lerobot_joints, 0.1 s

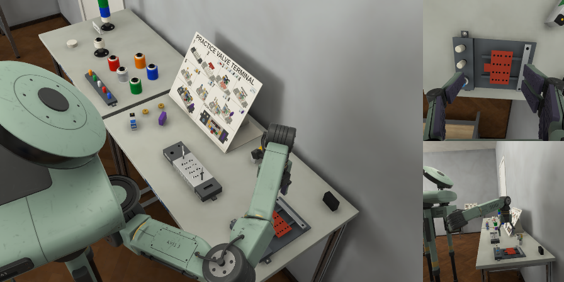R joints 69 105 -73 109 -69 101 -56, 654 -86 142, -1 0 -100, 98 18 -1, 88. Torso joints 585. Base. Camera 152 -645 1115, 33 62 -71, 88 -47 1
{"j1.pos": 68.8, "j2.pos": 105.4, "j3.pos": -72.7, "j4.pos": 109.0, "j5.pos": -69.1, "j6.pos": 101.0, "j7.pos": -55.9, "grip.pos": 73, "t1.pos": 585.3, "forward.pos": 0.0, "left.pos": 0.0, "turn_left.pos": 0.0}

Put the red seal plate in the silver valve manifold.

{"j1.pos": 70.4, "j2.pos": 101.6, "j3.pos": -77.9, "j4.pos": 110.0, "j5.pos": -75.0, "j6.pos": 97.3, "j7.pos": -55.7, "grip.pos": 73, "t1.pos": 585.2, "forward.pos": -0.1, "left.pos": 0.1, "turn_left.pos": 0.0}
